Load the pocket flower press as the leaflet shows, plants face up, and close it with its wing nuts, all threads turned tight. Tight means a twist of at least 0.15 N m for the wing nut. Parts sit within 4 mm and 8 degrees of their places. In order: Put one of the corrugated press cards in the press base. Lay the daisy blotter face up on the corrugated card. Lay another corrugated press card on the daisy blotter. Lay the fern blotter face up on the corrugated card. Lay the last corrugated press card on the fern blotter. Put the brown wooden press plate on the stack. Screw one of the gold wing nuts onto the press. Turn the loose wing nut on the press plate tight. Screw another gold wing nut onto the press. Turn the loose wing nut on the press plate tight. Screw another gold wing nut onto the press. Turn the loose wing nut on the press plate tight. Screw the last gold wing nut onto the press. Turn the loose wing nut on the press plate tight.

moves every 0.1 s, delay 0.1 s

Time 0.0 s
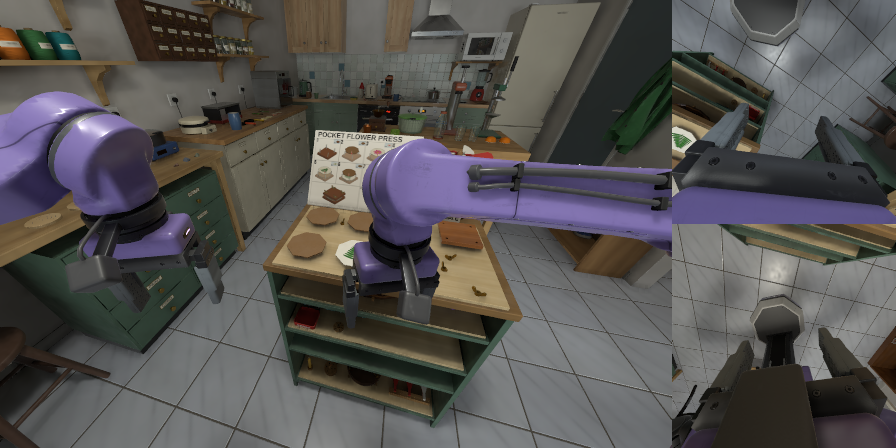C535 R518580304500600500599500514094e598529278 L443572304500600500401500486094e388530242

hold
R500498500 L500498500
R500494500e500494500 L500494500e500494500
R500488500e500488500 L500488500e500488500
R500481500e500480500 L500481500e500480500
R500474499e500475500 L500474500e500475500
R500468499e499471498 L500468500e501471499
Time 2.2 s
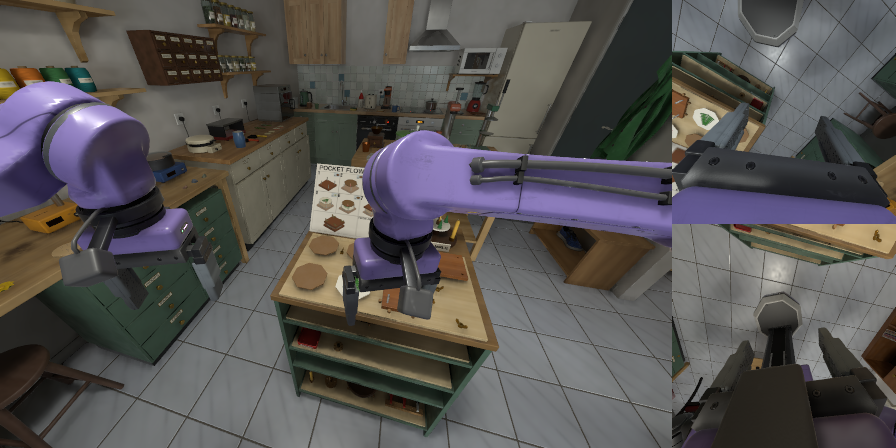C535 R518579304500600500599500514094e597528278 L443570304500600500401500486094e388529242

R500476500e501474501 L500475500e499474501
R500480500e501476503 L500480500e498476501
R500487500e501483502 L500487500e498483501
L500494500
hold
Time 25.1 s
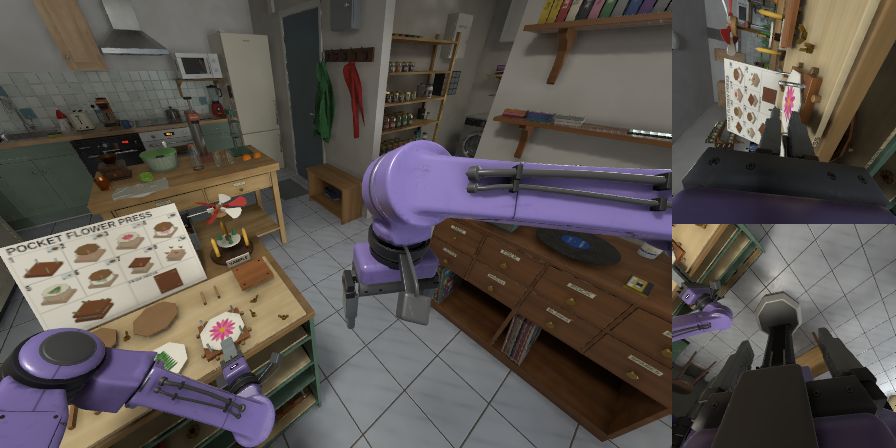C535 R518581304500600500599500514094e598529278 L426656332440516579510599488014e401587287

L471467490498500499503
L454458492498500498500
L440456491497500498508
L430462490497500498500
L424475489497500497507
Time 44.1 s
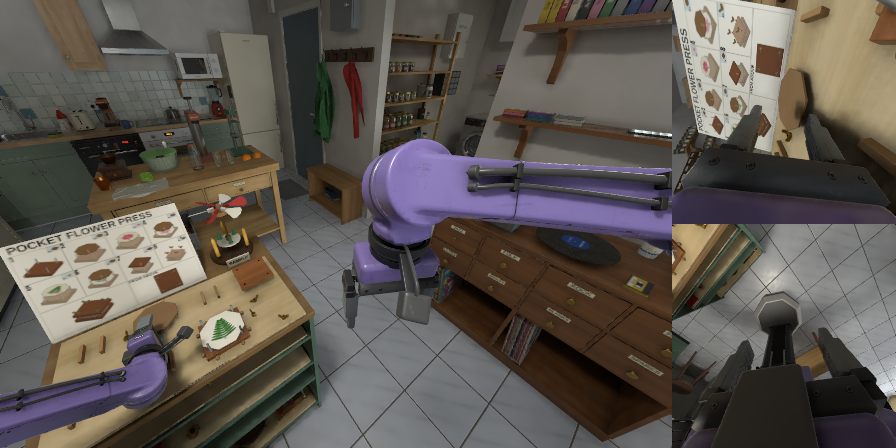C535 R518581304500600500599500514094e598529278 L368655345444534575520594473061e372576253

L491504513
L493501510
L494500507499500500460
L497499504499500500460
L499498502500500500460
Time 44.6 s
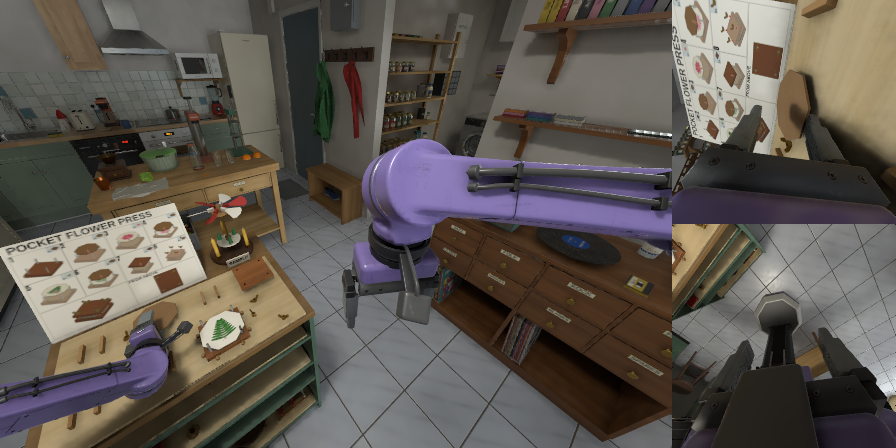C535 R518581304500600500599500514094e598529278 L365657349444534575520594472052e373576256

L500499500500500500477
hold
hold
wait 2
L510492498501500500500
L521484496502500501500e499496497
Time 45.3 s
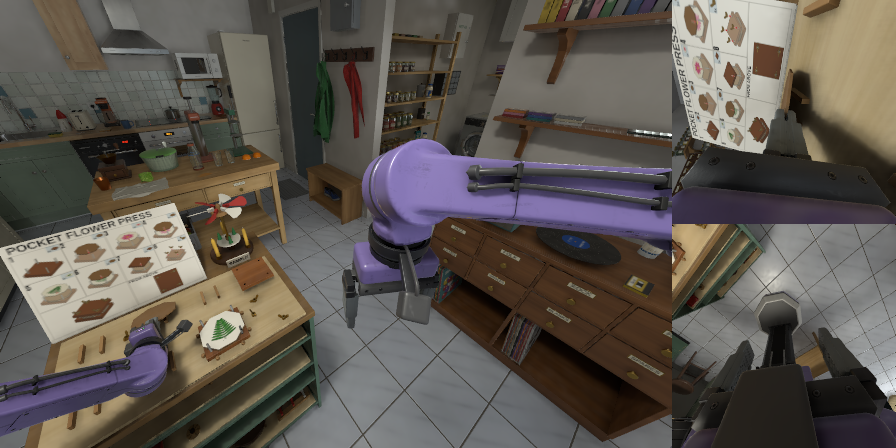C535 R518581304500600500599500514094e598529278 L365657349444534575520594472003e373576256

L538473493503500502500e500492499
L552467489504500503500
L563465487505500504500
L570470486505500504500
L574479485506500505500
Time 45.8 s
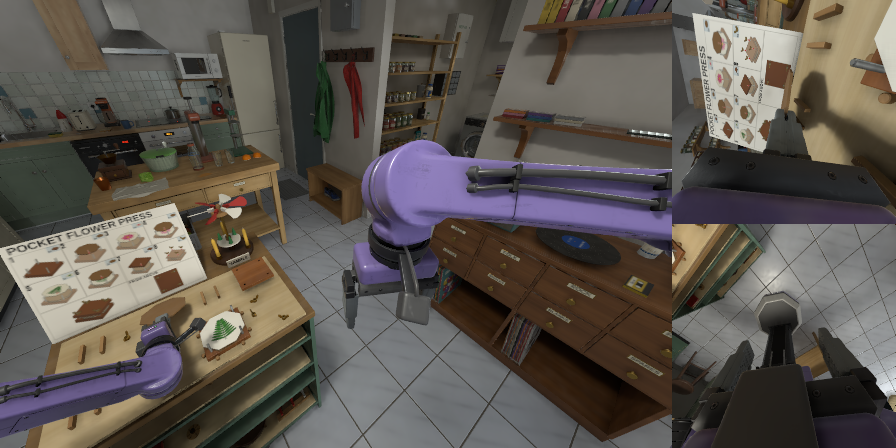C535 R518581304500600500599500514094e598529279 L380647346443530576518595476003e373573257

L576489485506499505500
L575500484506499504500
L572509485505499504500
L560513487504500503500
L546514490503500502500
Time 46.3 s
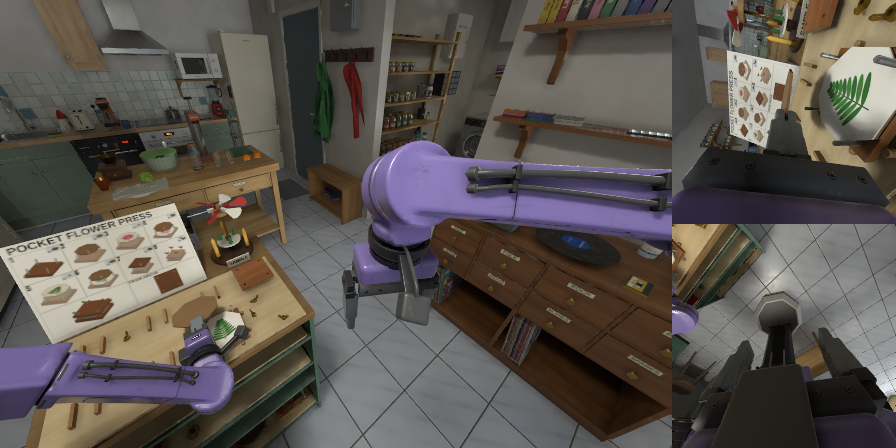C535 R518581304500600500599500514094e598529278 L412643340441519578511598484003e393571281

L529511493502500501500
L517508495502500501500
L508504498
L504502499
hold
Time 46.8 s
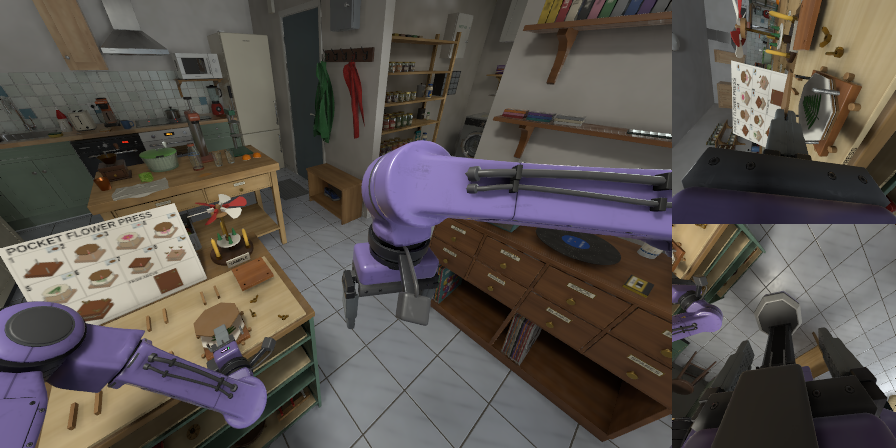C535 R518581304500600500599500514094e598529278 L422647338441516579510599487003e402573287

L501500500
hold
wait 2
L499503500
L498506500500501501500e498508499
L498512500e501511501
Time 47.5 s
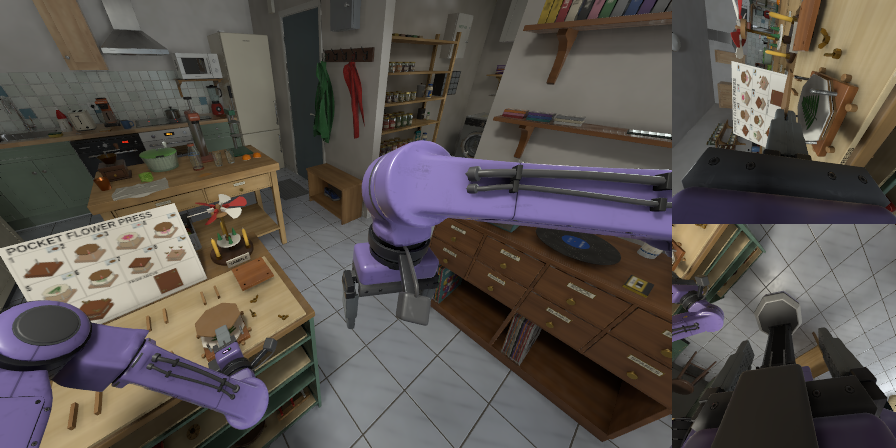C535 R518581304500600500599500514094e598529278 L423648338441516579509599487003e403574288

L499516500e502513502
L500518499e504515503
L500517499e505514503
L500515500499500499500
L500512500
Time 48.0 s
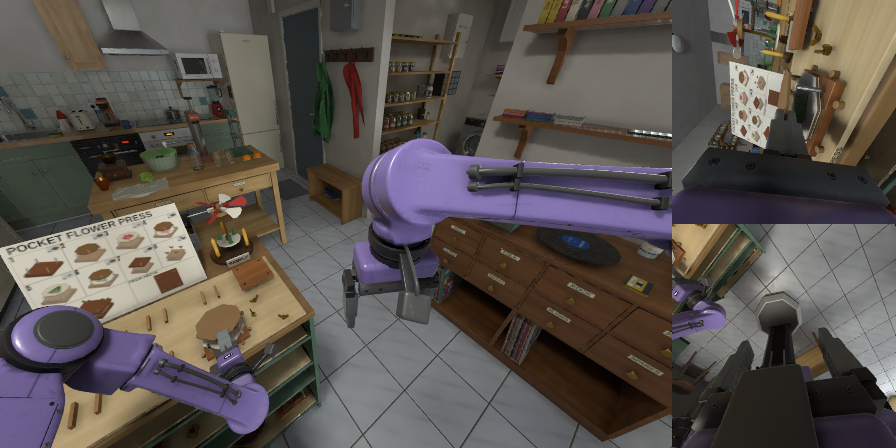C535 R518580304500600500599500514094e597529279 L422652338441514580508599489003e404578289

hold
hold
hold
hold
L500494501
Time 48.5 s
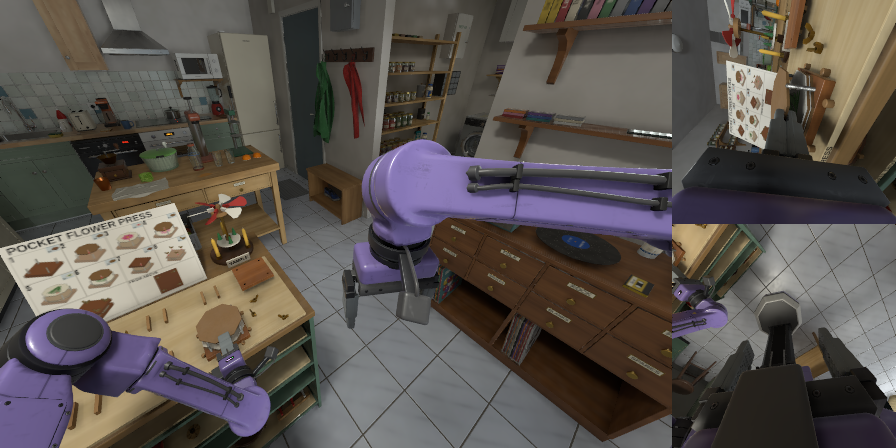C535 R518581304500600500599500514094e598529279 L422655338441514579508599488004e405580289

L500487501
L500481501
L499480501
L500484501
L500489500
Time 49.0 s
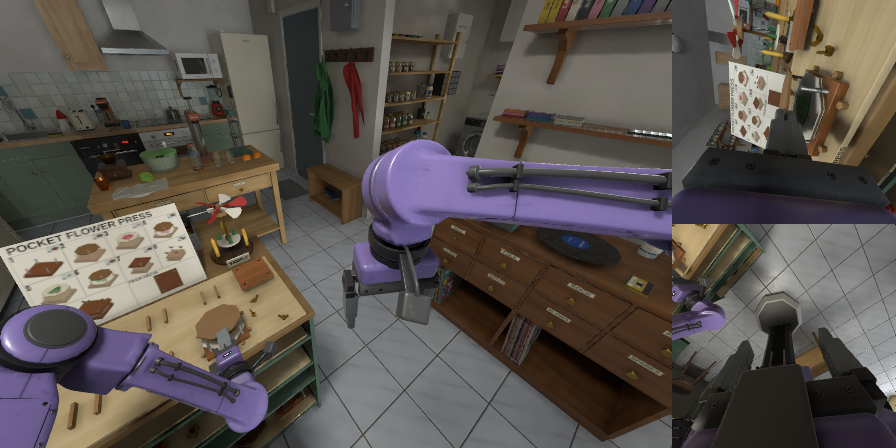C535 R518581304500600500599500514094e598529278 L422649338441516579509599487003e402575288

L500494500
L500496500
hold
hold
hold
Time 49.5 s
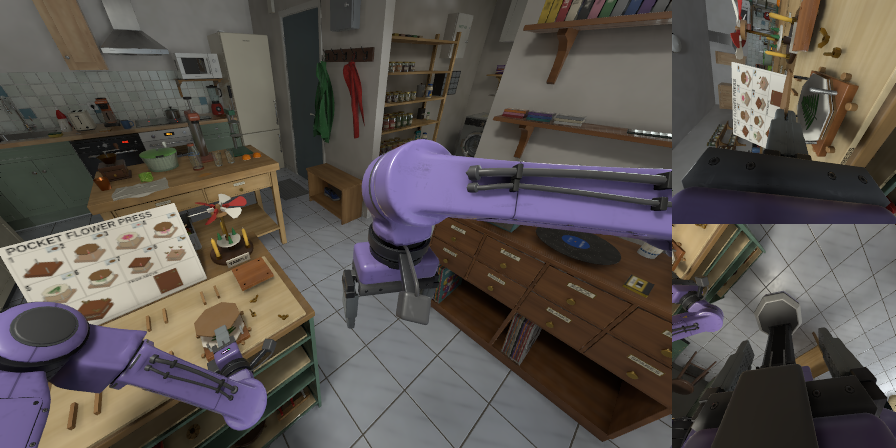C535 R518581304500600500599500514094e598529278 L422647338441516579509599487003e402574287

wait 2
L502502500500499500500
L504505501499498499500
L504510501
L502515501
L501518500
L500517499
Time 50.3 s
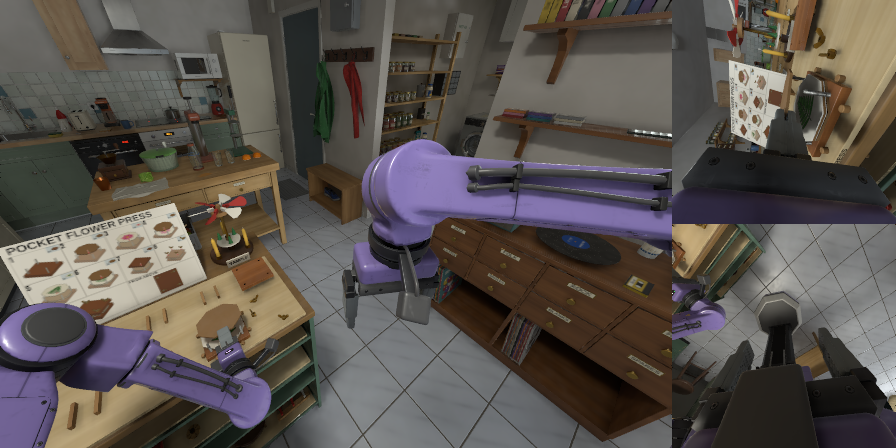C535 R518581304500600500599500514094e598529278 L423650338440517578510599487003e403576288

L500515499
L499512500
hold
hold
hold
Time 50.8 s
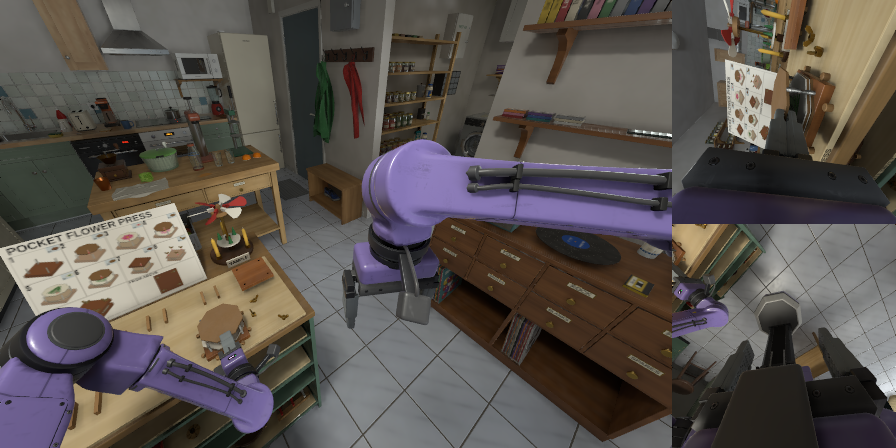C535 R518581304500600500599500514094e598529278 L423655338440515579510599488004e405580290

hold
L500494500
L500486500
L500480500
L500480500
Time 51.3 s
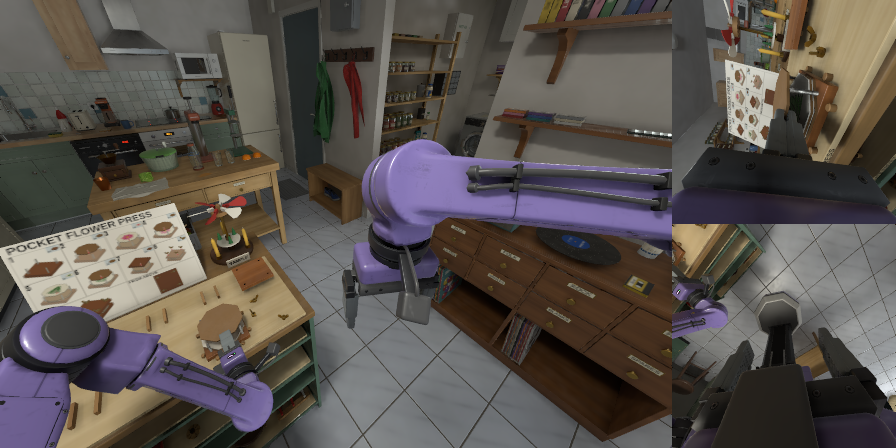C535 R518581304500600500599500514094e598529278 L423652338440516578510599487003e405577289

L500484500
L500489500e496495497
L500493500
hold
hold
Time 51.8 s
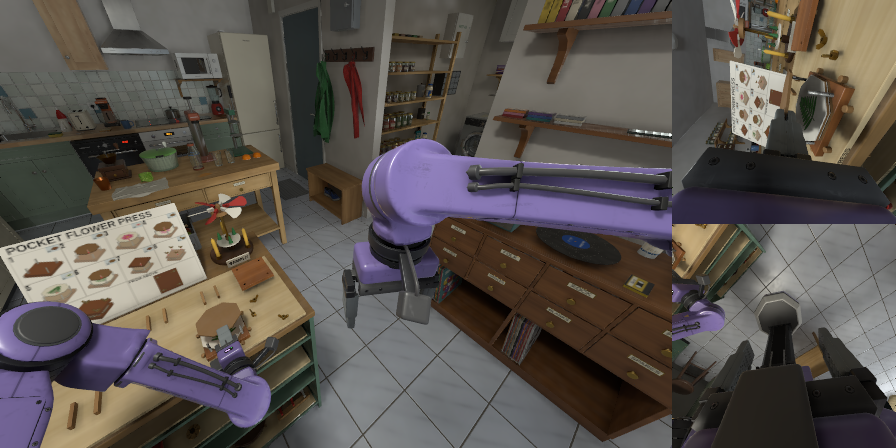C535 R518580304500600500599500514094e598529278 L423647338440517578510599486003e403574288

hold
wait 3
L500502498
L500505497
L499511497
L499516498
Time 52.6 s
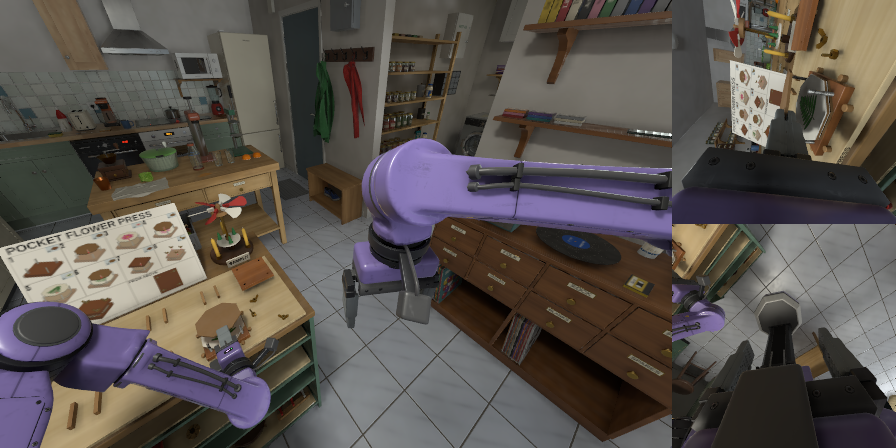C535 R518580304500600500599500514094e598529278 L423648337440517578510599487003e403574288

L500518499
L500517499499501500500
L500513500
L500510500
hold
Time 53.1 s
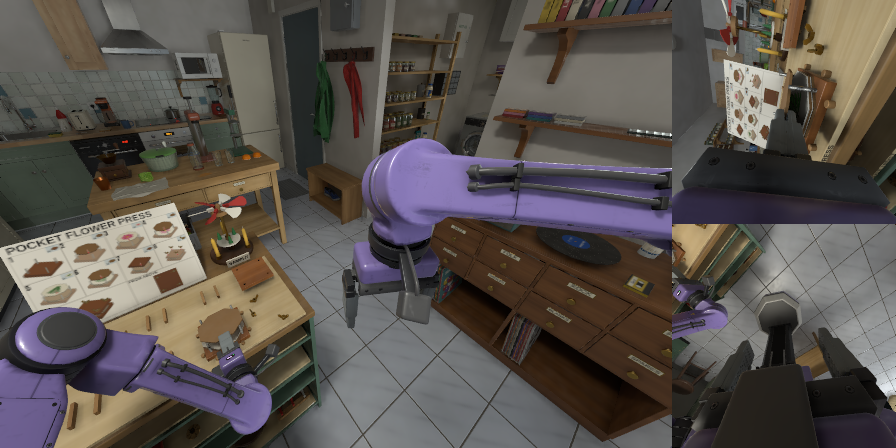C535 R518580304500600500599500514094e598529278 L423654337440517578510599486003e404579289

hold
hold
hold
L500500500500500500511
hold
hold
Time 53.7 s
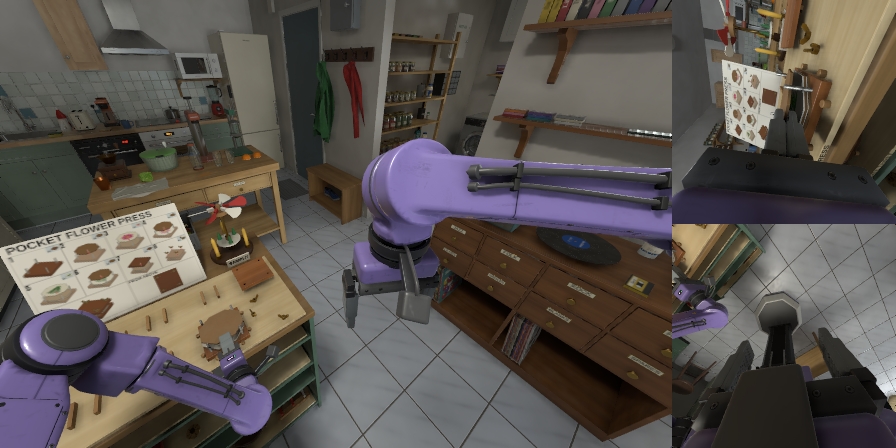C535 R518580304500600500599500514094e598529278 L423655337440517578510598486014e404580289

hold
L500499499
L503499495
L507497491
L511496487
L513492486
L511483496
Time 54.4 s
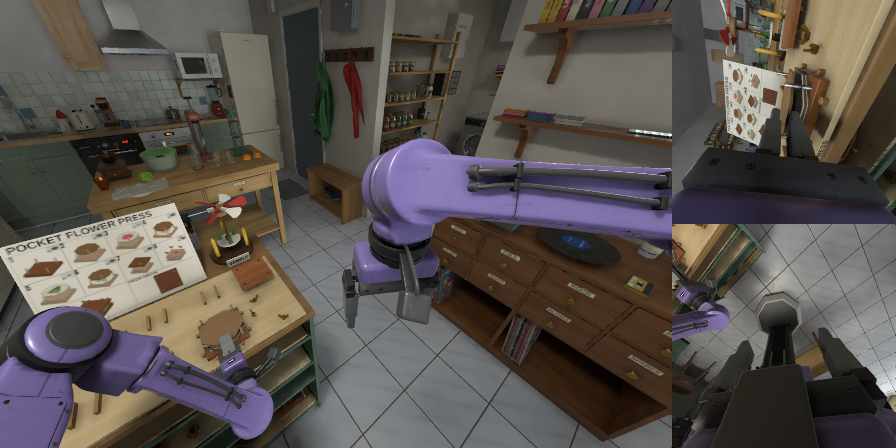C535 R518580304500600500599500514094e598529278 L426654334441517579510598486014e407578290

L508472510500499499504
L507461531
L506457547499500499508
L507466563498500499500e485498492
L508482572498501498510
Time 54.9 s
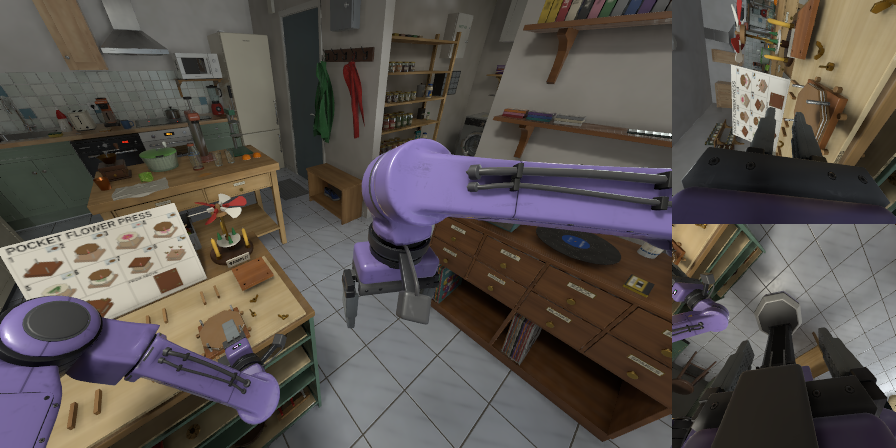C535 R518580304500600500599500514094e598529278 L429642343440518578511598485026e404572288

L509503577498501498500
L509519577498501498509
L509529574497501498500
L509533568497501498509
L507529555498501498500
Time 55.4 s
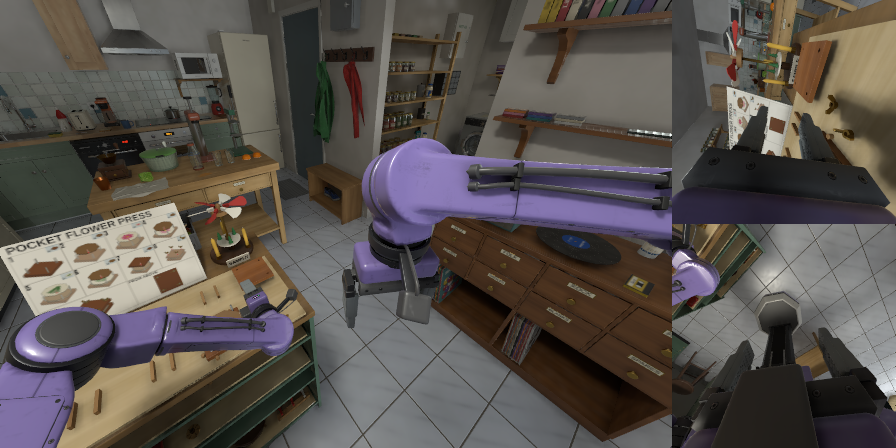C535 R518580304500600500599500514094e598529278 L432645373440522577513597482054e411585292

L506522540499501498504
L504515525
L503509515
hold
hold
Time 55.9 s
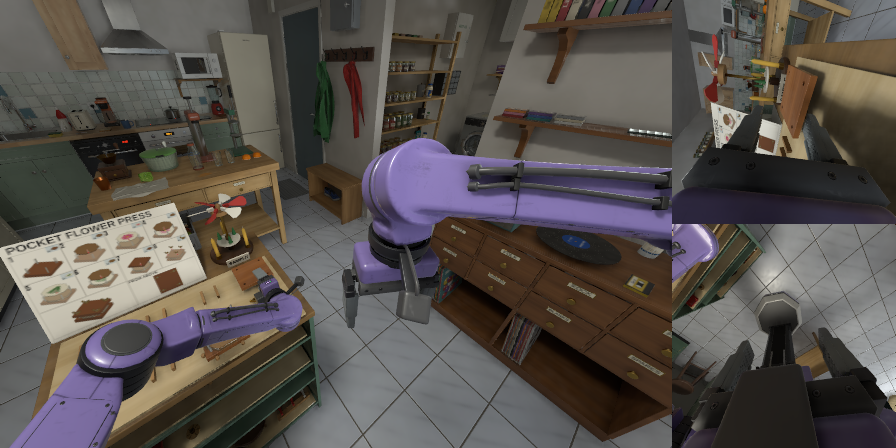C535 R518580304500600500599500514094e598529278 L434652387441524577515597481058e419593293

hold
L500501500
hold
hold
L496506504
L492511509500501501500
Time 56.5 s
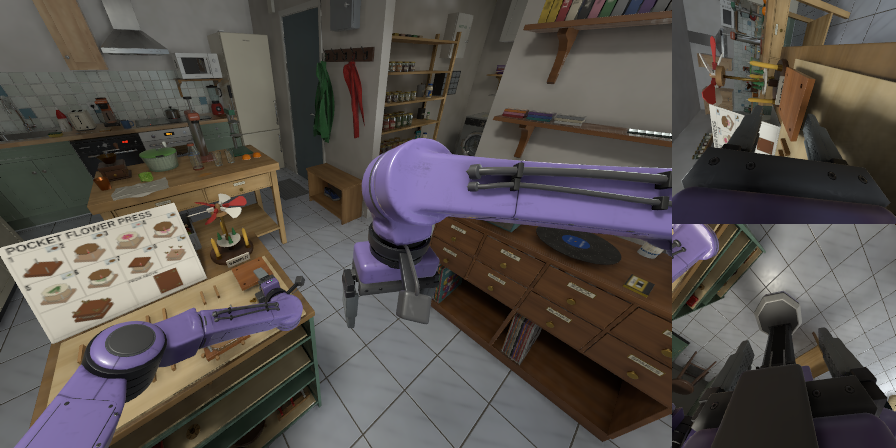C535 R518580304500600500599500514094e598529278 L434653388441524577515597481058e419594293

L489513513
L488512514
L488508515
L488505515
L491501512
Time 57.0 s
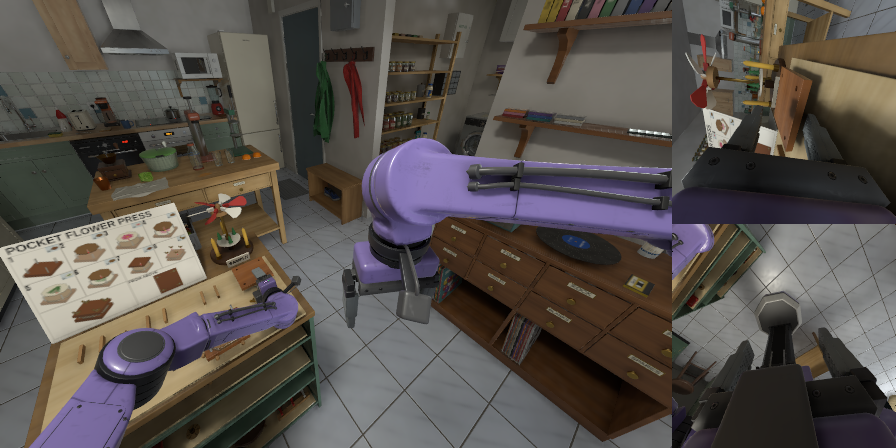C535 R518580304500600500599500514094e598529278 L429657394442524578514597481058e421599293

L494500508
L497500504
hold
hold
L499500500500500500460
